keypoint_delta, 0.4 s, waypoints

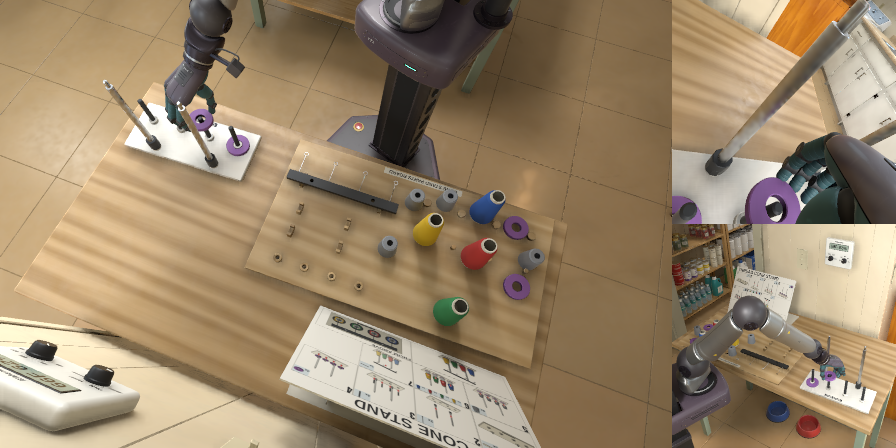R -303 766 537, -1 100 -1, -74 -1 -67, 50, tips 15 13 124, 21 79 125, 4 77 125, -12 72 121, -28 90 109. Base. Camera 871, 2 94 34, 100 -2 0

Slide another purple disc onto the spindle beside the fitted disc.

R500550500488500491510500511t501515498i500490499m499495499r500501500l500500500 B500500500
